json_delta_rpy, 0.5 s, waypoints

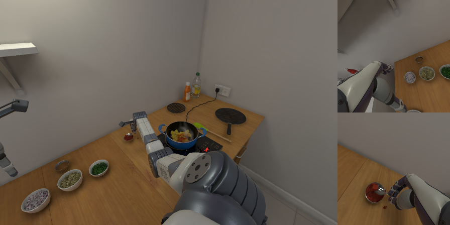R 639 -622 863, 9 -3 -100, 82 -56 9, 2, tips 15 39 125, 24 55 125, 6 55 125, -11 43 57, -22 41 52. L 619 -83 1167, 0 0 -100, -100 0 0, 96, tips 15 12 123, 21 -106 124, 4 -106 125, -13 -107 122, -28 -104 102. Base. Head -63 33. Camera 91 -79 1499, 38 -75 -55, -89 -46 0

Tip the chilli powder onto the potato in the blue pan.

{"right": {"position": {"x": 0.0, "y": 0.0, "z": 0.1}, "grip": 0.00, "thumb": {"thumb_x": -0.1, "thumb_y": 9.6, "thumb_z": -3.1}, "index": {"index_x": -0.6, "index_y": -3.8, "index_z": -1.6}, "middle": {"middle_x": -0.6, "middle_y": -5.5, "middle_z": -2.8}, "ring": {"ring_x": -0.2, "ring_y": 0.3, "ring_z": -0.1}, "little": {"little_x": 0.5, "little_y": -0.4, "little_z": 0.3}}, "base": {"forward": 0.1, "left": 0.0, "turn_left": 0.0}}
